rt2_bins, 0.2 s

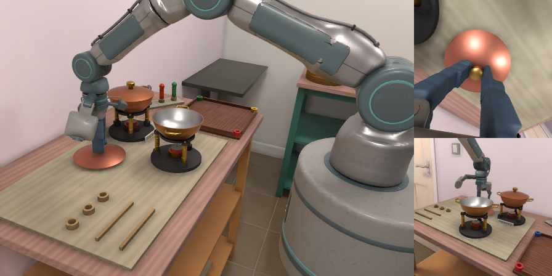R 713 153 48, 1 -1 -100, -63 77 -1, 25. Camera 11 726 550, 45 -77 -46, -84 -54 8

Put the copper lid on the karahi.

0 128 128 130 128 128 128 255
